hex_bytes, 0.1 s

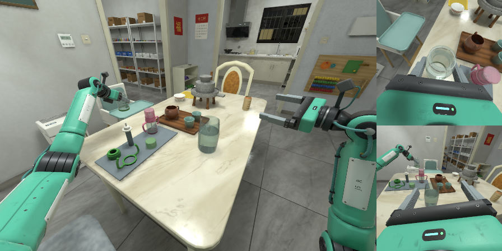R 284 184 427, -66 7 75, 70 -30 64, 110. L -399 298 787, 25 61 75, 94 4 -35, 65. Base. Camera 1263, 0 52 85, 100 0 0

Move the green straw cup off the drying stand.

8008008008008008000008618E17297A77F4869800800800800
